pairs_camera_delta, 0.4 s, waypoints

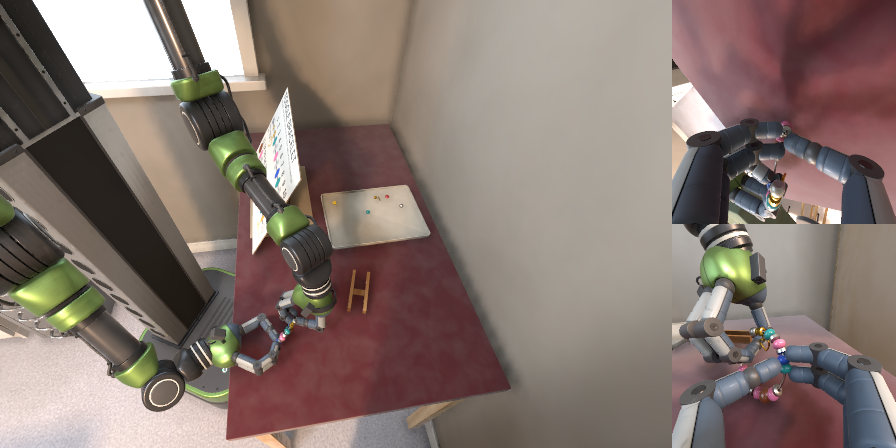R -120 255 670, 100 -2 8, 7 74 -67, 5, tips 0 -11 129, 12 10 130, -12 11 130. L -97 225 721, -45 62 64, 82 56 4, 0, tips 0 9 129, 12 -10 131, -12 -5 130. Base. Camera 732, 2 -64 -77

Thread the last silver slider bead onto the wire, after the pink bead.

R: position x=+0 y=+0 z=+0 grip=-5 thumb thumb_x=+0 thumb_y=+4 thumb_z=-2 index index_x=+0 index_y=-4 index_z=-2 middle middle_x=+0 middle_y=-5 middle_z=-3 | L: position x=+0 y=-1 z=+0 rotation rx=+0.2 ry=+0.2 rz=-0.3 thumb thumb_x=+0 thumb_y=-2 thumb_z=-1 index index_x=+0 index_y=+5 index_z=-3 middle middle_x=+0 middle_y=+0 middle_z=+0 | base forward=+0 left=+0 turn_left=-0.1
